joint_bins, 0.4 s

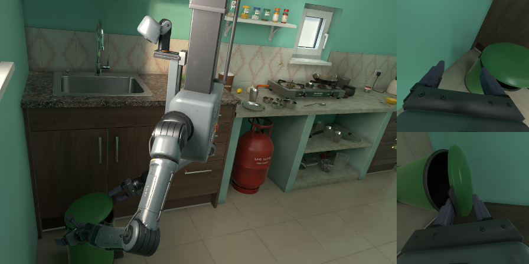R joints -18 20 -35 94 3 -6 98, 385 -62 449, 75 47 -46, 39 25 89, 45. L joints -5 50 -43 95 6 -9 -134, 448 260 463, 75 -34 -57, -38 -92 6, 83. Torso joints 182. Base. Camera -170 1155 1481, 11 -90 -41, -97 -18 13

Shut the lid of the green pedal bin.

132 123 125 90 131 172 129 122 128 128 128 128 128 128 128 226 128 128 128 128
